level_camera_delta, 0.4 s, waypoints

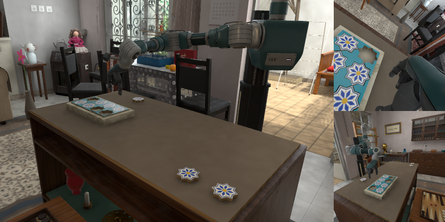R -233 313 1152, -1 100 0, -67 0 75, 44, tips 15 6 125, 14 87 126, 7 44 74, -10 40 66, -22 39 59. Base. Camera 1229, 1 33 94, 100 -3 0

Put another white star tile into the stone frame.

R587515595500558499499t500500500i500500500m500500500r500500500l500500500 B500500500
